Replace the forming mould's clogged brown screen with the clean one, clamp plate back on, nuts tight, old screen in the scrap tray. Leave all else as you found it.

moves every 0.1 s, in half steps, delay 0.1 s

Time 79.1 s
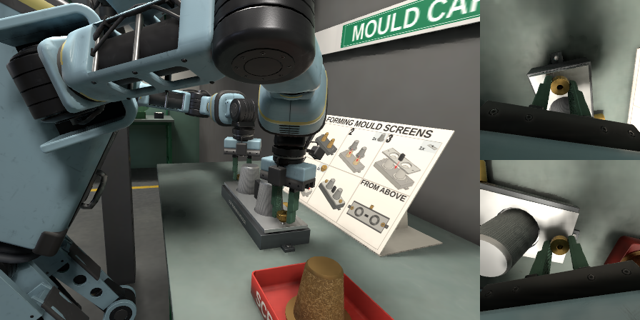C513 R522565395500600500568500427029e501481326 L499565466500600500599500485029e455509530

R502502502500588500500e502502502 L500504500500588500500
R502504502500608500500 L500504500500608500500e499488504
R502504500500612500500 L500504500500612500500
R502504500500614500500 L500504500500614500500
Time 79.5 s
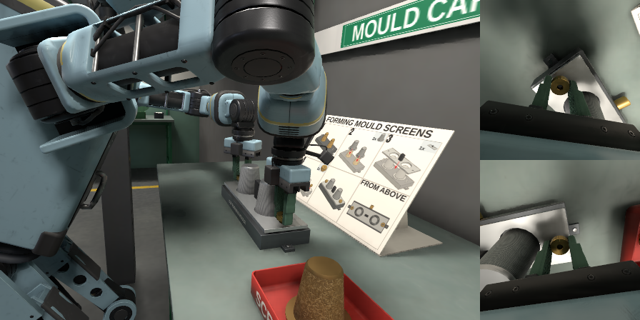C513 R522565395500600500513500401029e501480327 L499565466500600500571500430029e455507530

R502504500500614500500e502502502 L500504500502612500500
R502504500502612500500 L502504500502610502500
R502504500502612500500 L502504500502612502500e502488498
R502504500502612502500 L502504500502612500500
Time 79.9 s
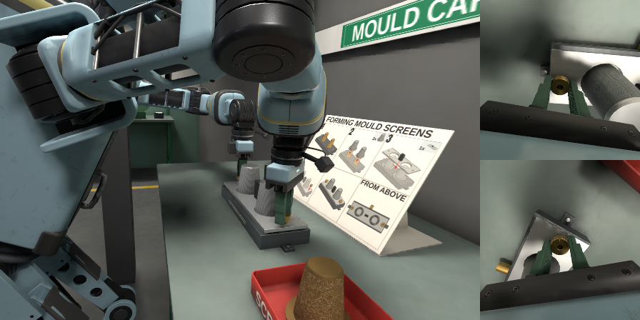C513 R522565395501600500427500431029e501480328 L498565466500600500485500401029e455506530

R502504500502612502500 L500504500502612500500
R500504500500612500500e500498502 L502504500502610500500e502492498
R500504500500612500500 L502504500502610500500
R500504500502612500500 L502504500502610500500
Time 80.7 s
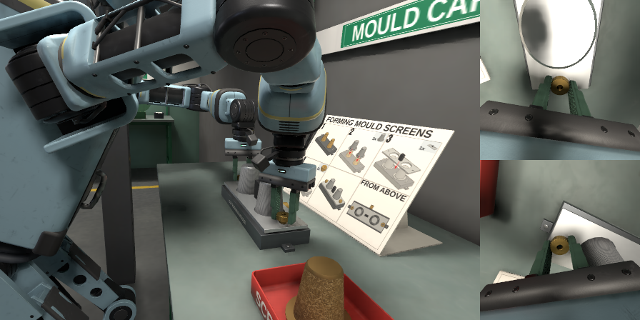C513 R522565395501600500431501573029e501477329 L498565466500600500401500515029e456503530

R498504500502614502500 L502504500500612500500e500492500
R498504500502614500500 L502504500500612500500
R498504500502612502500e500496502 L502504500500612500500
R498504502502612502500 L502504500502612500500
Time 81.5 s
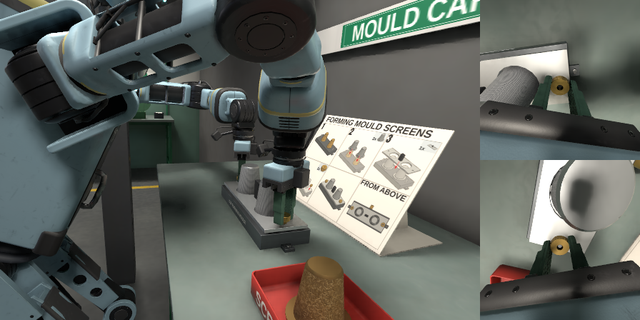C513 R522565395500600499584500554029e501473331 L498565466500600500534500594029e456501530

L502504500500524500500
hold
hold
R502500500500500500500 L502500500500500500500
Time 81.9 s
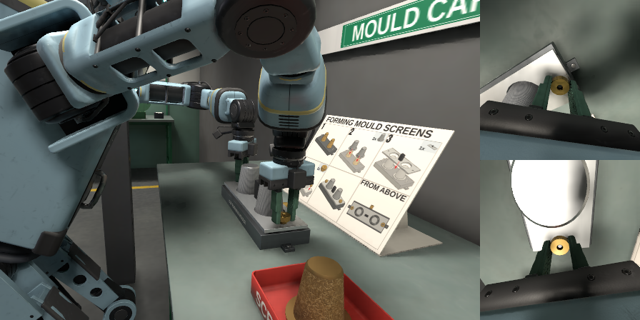C513 R522565395500600499590500544029e501473331 L498565466500600500544500590029e456501530

hold
hold
hold
R500500500 L500500500500500500500
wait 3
R500500500500500500510 L500500500500500500510
hold
hold
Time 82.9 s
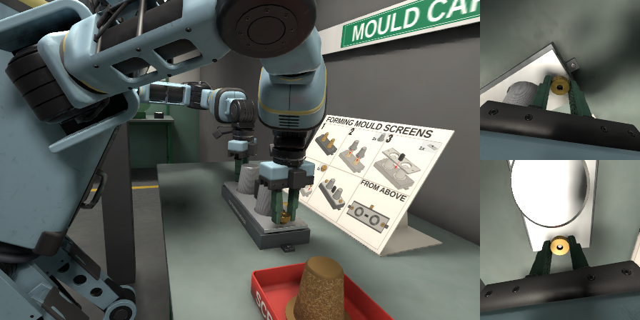C513 R522565395500600499590500544039e501473331 L499565466500600500544500590039e456501530

hold
hold
R500502500502474500500 L500502500500472500500
R500502502502436500500 L502502500500432500500
R500502502500410500500 L502502500500408500500
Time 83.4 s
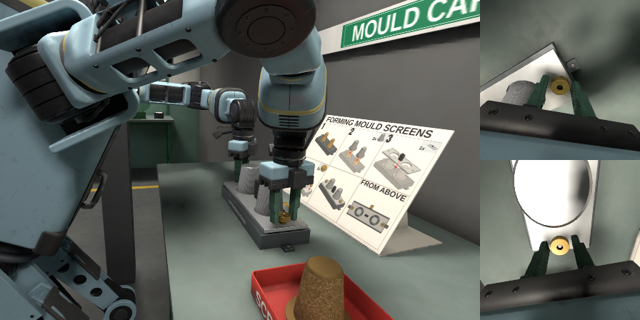C513 R522565395500600500577500563039e501473330 L499566466500600500522500598039e455502530

R500502502500396500500 L500502500500398500500e500502500
R500500500500390500500 L500500500500390498500
R500500500500390500500 L500500498500388498500
R500500500500390500500e501512494 L500500498500390500500e500504500
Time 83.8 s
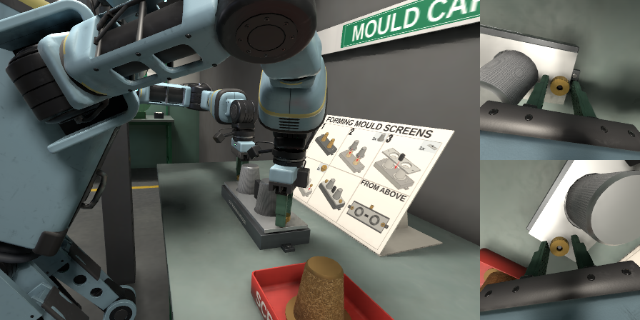C513 R522565395500600500509500600039e501475330 L499566466501600500445500584039e455503530

R500500500500388498500 L500500500500388500500
R500500500500388498500 L500500500500388500500
R500500500500388500500 L498500500498388500500e498504502
R500500500498388500500 L500500500498388500500
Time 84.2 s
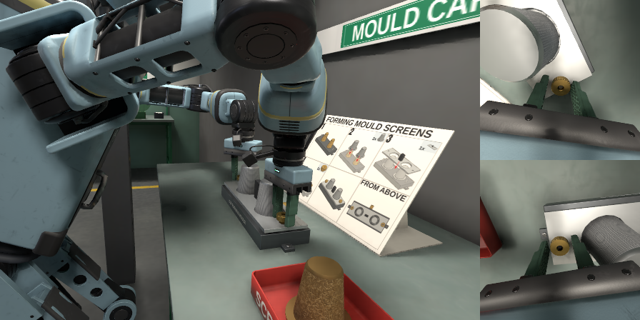C513 R522565395500600500439500579039e501477329 L499566466500600500403500525039e455504530

R500500500500390498500e501512496 L500500500500390500500
R500500500500390500500 L500500500500390500500
R500500498498390500500 L500498500500390500500e500504500
R500498500500388498500 L500500502500388500500
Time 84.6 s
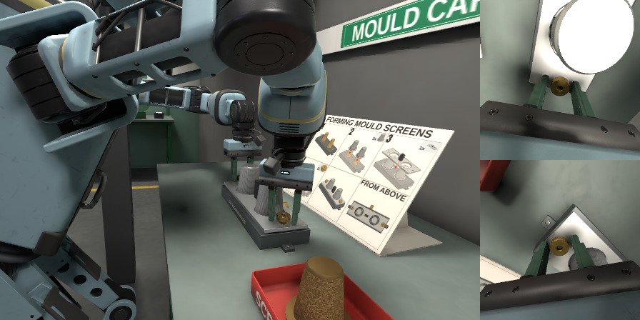C513 R522565395500600500400500509039e501478328 L499565466500600500417500445039e455505530

R500500502500388500500 L500502500500390500500
R502500500500388500500e501508496 L500500500498390498500e498508502
R500500500500390500500 L500498500498388498500
R500500498500388498500 L500500500500388500500
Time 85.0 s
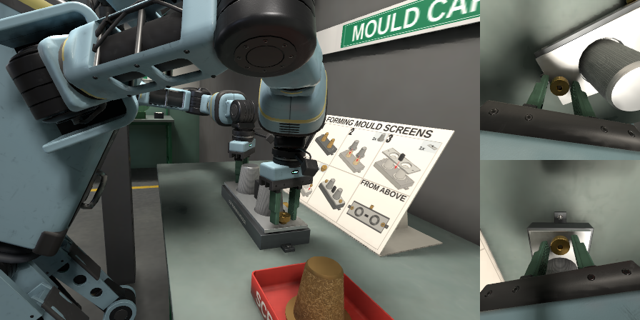C513 R522565395500600500434500425039e501479328 L499565466500600500495500400039e455507530

R500498500500388498500 L500502500500388500500e500506498
R500500500500390500500 L500500500500388500500
R500500500500390500500e501512496 L500498500498390500500
R500500500500390498500 L500500500498390500500
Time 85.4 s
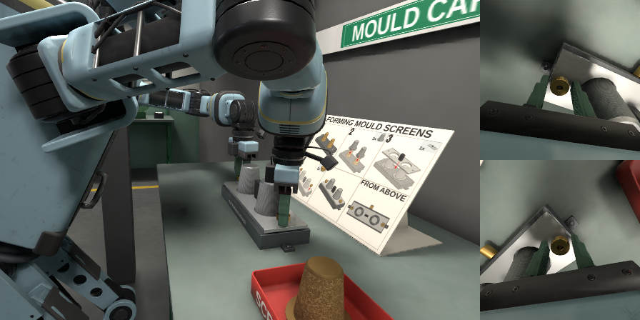C513 R522565395500600500502500400039e501480327 L499565466500600500564500423039e455509530

R500500500500390498500 L500500500500390500500e498508500
R500500500500406500500 L500500500500406500500
R500500500500448500500 L500500500500448498500
hold
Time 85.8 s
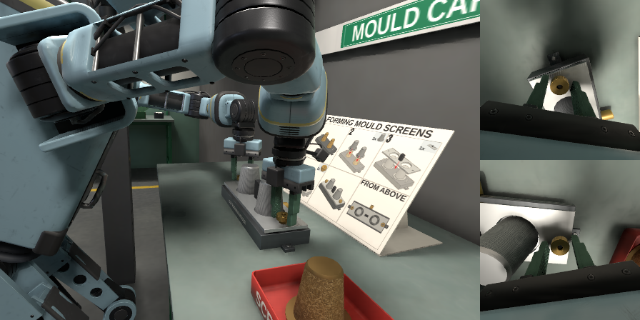C513 R522565395500600500569500428039e501481327 L499565466500600500599500486039e454511530

hold
R500500500500500500461 L500500500500500500461
hold
hold
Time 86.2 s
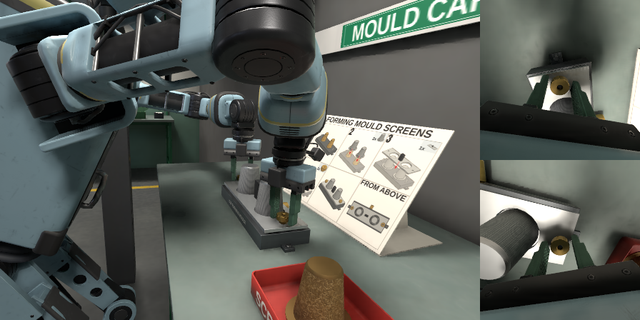C513 R522565395500600500570500429029e501481327 L499565466500600500599500487031e454511530

hold
R500500500500504500500 L500500500500504500500
R500500500500538500500 L500500500500538500500
R500500500500582500500e501500504 L500500500500582500500
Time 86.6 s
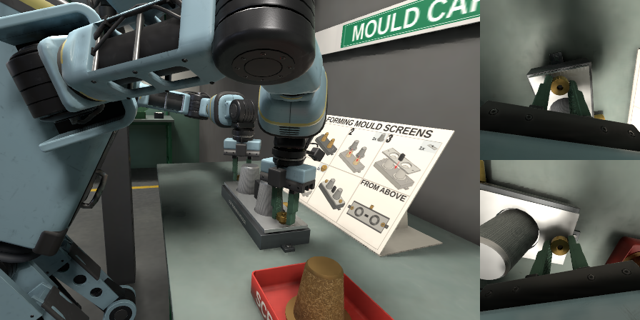C513 R522565395500600500561500421028e501480327 L499565466500600500597500476028e454511530

R500500500500604500500 L500500500500606502500e504486501
R500500500500610500500 L500500500502610502500
R500500500500612502500 L500500500502612500500
R500500500500612502500e500498502 L500500500502612500500e502488498
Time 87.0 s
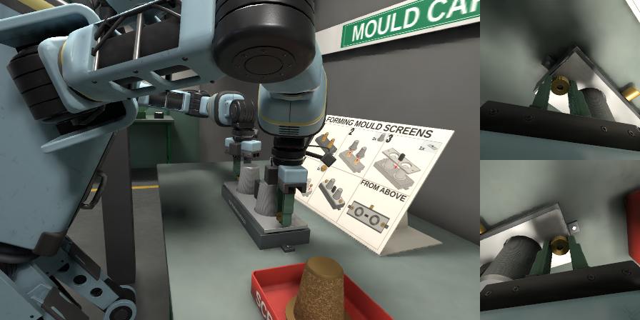C513 R522565395500600500485500401028e501479327 L499565466500600500549499413028e455509530

R500500500500612502500 L500500500502612500500
R500500500502610500500 L500500500502610500500
R500500500500612500500e500498502 L500500500502612500500e505488497
R500500500502612502500 L500500500502612500500
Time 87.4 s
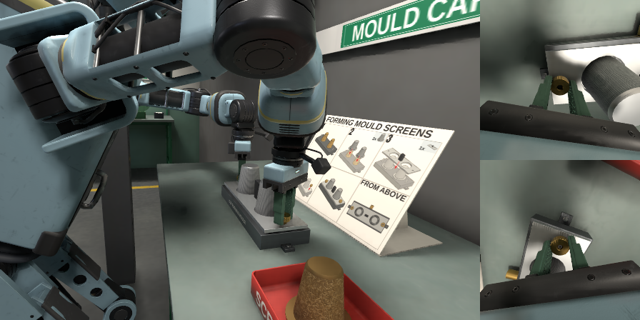C513 R522565395500600500423500437028e501479328 L499565466500600499478499402028e455506530

R500500500502610500500 L500500500502610500500
R500500500500612500500 L500500500502612500500
R500500500500612500500e502498502 L502500500502610500500e502486498
R500500500500612500500 L502500500502612498500
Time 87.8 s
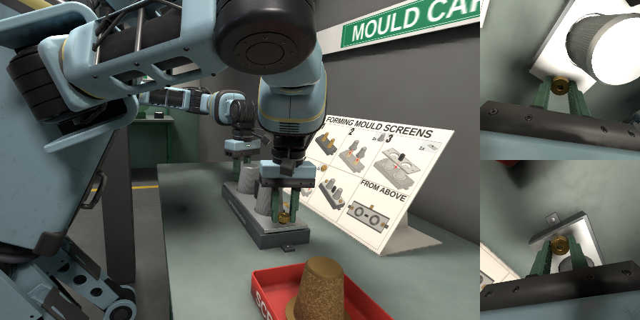C513 R522565395500600500403500526028e501478328 L498566466499600499408499460028e455505530

R500500500502610500500 L502500500502612498500
R500500502502610500500 L502500500502610498500
R500500500502610502500e500496502 L502500500502610498500e502488498
R500500500502612502500 L502500500502612498500
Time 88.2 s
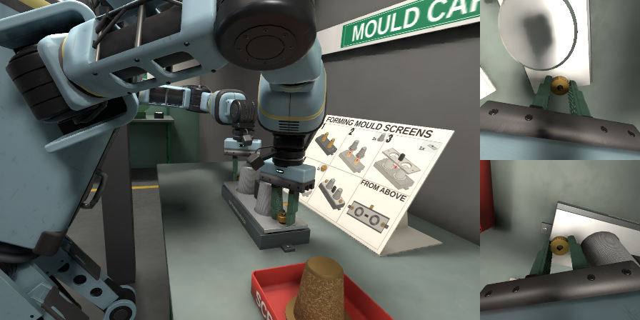C513 R522565395500600499445501584028e501476329 L498566466499600500405500532028e455503530

R500500500502612502500 L502500500502612498500
R500500502502614500500e500496502 L502500500500612500500
R500500502502612500500 L502500500500612500500
R500500500502612500500 L502500500500612500500e502490498
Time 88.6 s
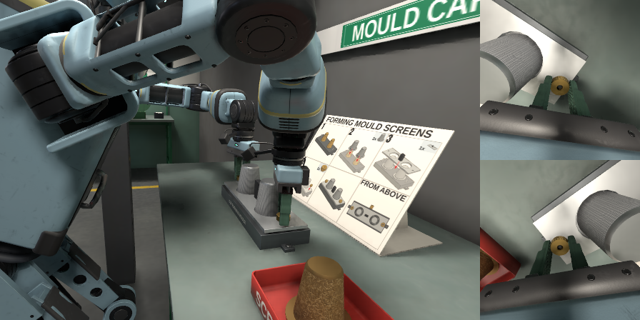C513 R522565395500600499526501597028e501475330 L498566466500600500460500592028e455502530

R500500500502610500500 L502500500500610500500
R500500500502608500500 L502500500502608500500
R500500502502574500500 L502500500502574500500
R500500500502528500500 L502500500500528500500
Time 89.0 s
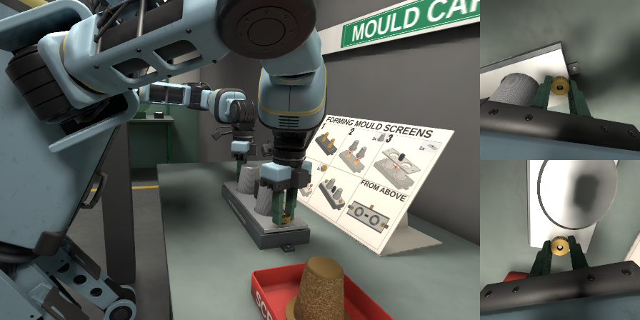C513 R522565395500600499587501549028e501472331 L498566466500600500538500593028e456502530

hold
L502500500500500498500
hold
hold
R500500500500500500511 L502500500500500498511
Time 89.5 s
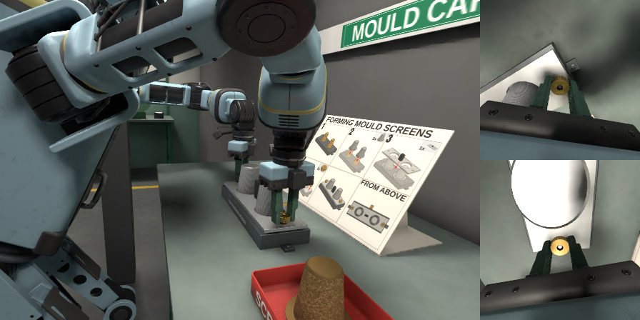C513 R522565395500600500590500544028e501472331 L498566466500600500543500590030e455502530

hold
hold
hold
R500500500502498500500 L498500500500496500500
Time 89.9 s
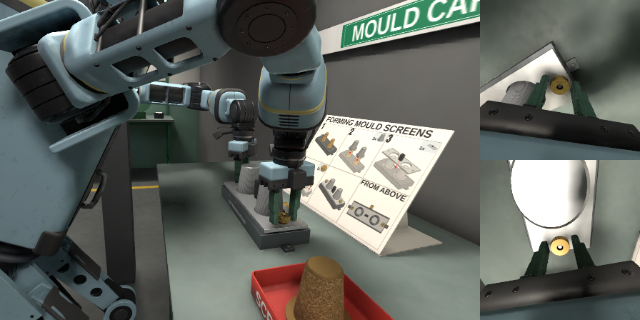C513 R522565395500600500590501544039e501472331 L499566466500600500543500590039e455502530

R500500500500462500500e501510494 L500500500500462500500e502496498
R500500500500418498500 L500500500500418500500
R500500500500396500500 L500500500500394500500
R500500502500390500500 L498500500500390500500e500504498
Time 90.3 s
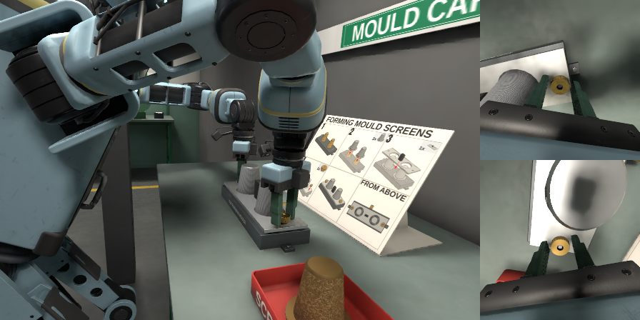C513 R522565395500600500548500588039e501474330 L499566466500600500483500599039e456502530

R500500500500388500500 L500500500498388500500
R500500500500388500500 L500500498498390500500
R500500500500388500500e501512494 L500502500500390500500e500502500
R500500500500388498500 L500500500500388500500
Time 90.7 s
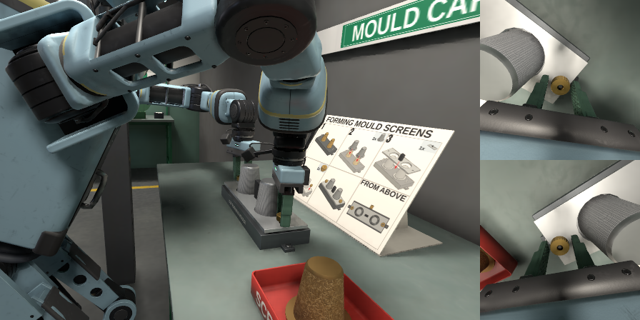C513 R522565395499600500477500597039e501476329 L499566466500600500422500563039e455503530

R500500498500390498500 L500500500500388500500
R500500500500390500500 L498500500500388500500
R500500500498388500500e500510498 L500500500500388500500e500502500
R502500500498388498500 L502500500498388500500
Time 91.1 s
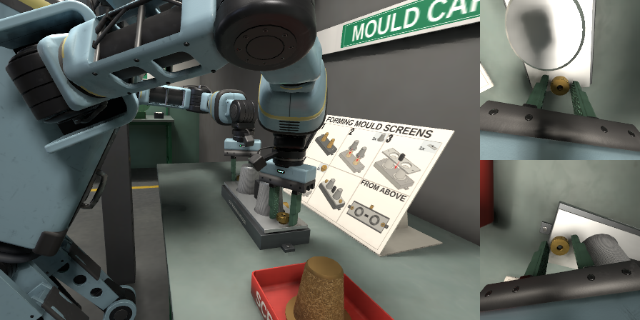C513 R522565395500600500408500539039e501477329 L499566466500600500404500474039e455504530

R500502500500388500500 L500500500500388500500
R500500500500388500500 L500500500500388500500
R500500500500390500500e501508496 L500500500500390498500e500504500
R500500500500390498500 L500500500500390498500
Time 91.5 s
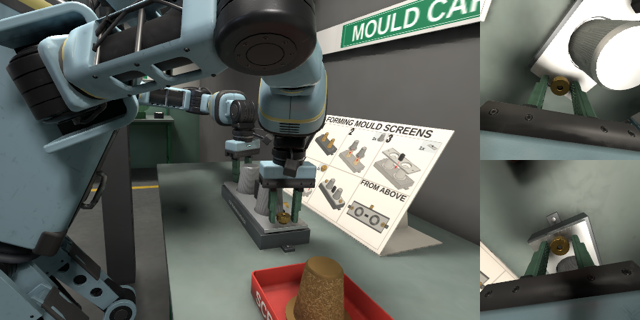C513 R522565395500600500405500468039e501479328 L499566466500600500446500416039e455506530

R500500500500388498500 L500500500498388500500
R500500500500388500500e500506498 L500500500498388500500e498506500
R500500500498388500500 L500500502500388500500
R500500500500388500500 L500500500500388500500
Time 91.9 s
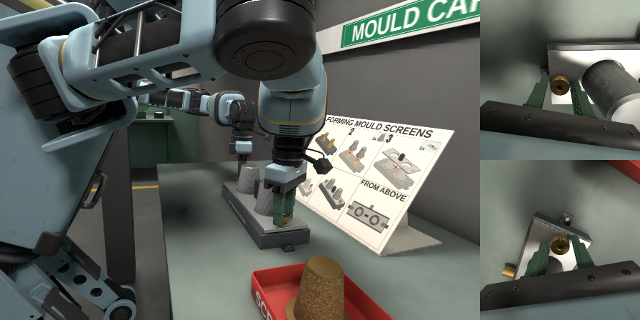C513 R522565395500600500471500404039e501480327 L499566466500600500536500407039e455507530

R500500500500388500500e501508496 L498502500500388500500e500510498
R500500500500390498500 L500500500498388498500
R500500500500390498500 L500500498498390498500
R500500500500392500500 L500500500500392500500e500508498
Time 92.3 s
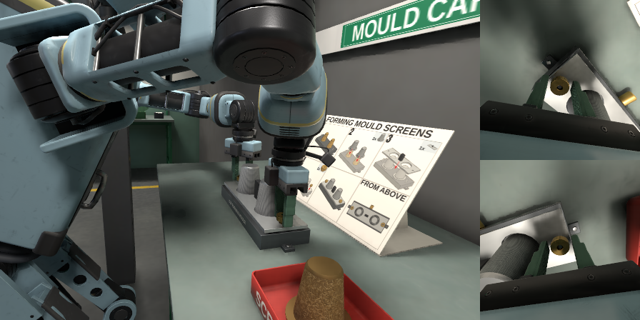C513 R522565395500600500543500410039e501480327 L499566466500600500590499456039e454510530

R500500500500426500500 L500500500500428500500
R500500500500468500500 L500500500500470500500
L500500500
hold
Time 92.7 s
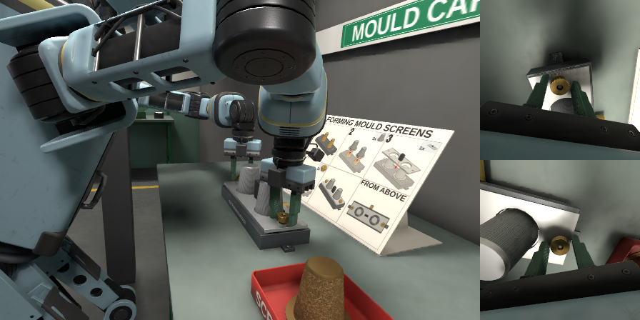C513 R522565395500600500570500429039e501481327 L499566466500600500599500487039e455511530

R500500500500502500461 L500500500500500500461
hold
hold
hold
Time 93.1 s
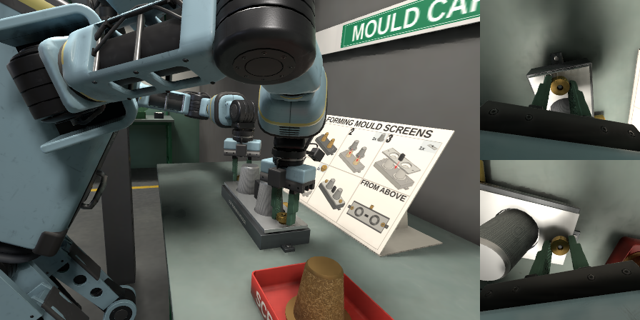C513 R522565395500600500570500428029e501481327 L499566466500600500599500487029e455511530

R500500500500502500500 L500500500500504500500
R500500500500538500500 L500500500500538500500
R500500500500582500500e500504498 L500500500500582500500
R500500500500606500500 L500500500500606500500
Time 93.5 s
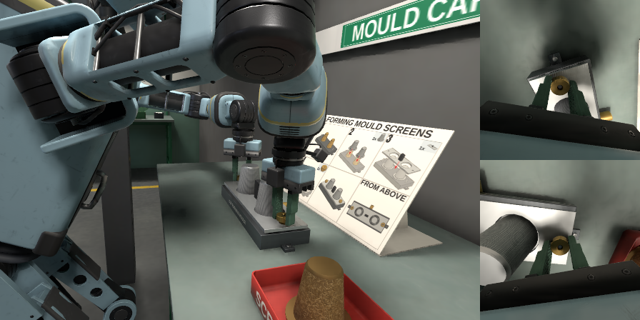C513 R522565395500600500536500407029e501481327 L499566466500600500586500449029e455510530

R500500500500610500500 L500500500500610500500e502486500
R500500500502610500500 L500500500500610500500
R500500500502612500500 L500500500502612500500
R500500500502612500500e500496502 L500500500502612500500
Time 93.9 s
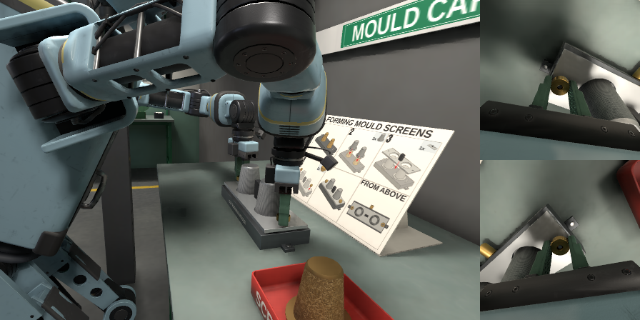C513 R522565395500600500465500406029e501479328 L499566466500600500530500405029e455508530

R500500500502612500500 L500500500502612500500
R500500502502612500500e500500500 L500500500502612500500e502486498
R500500502502612500500 L500500500502612500500
R500500502502612500500 L500500500502612500500
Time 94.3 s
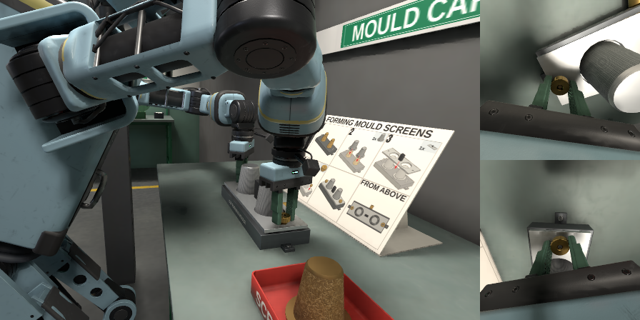C513 R522565395500600499403500474029e501479328 L499566466500600499440499420029e455506530

R500500502502612500500 L502500500502612500500e505488497
R500500502502610500500 L502500500502610500500
R500500502502610500500e500502500 L502500500502610500500
R500500502502610500500 L502500500502610498500
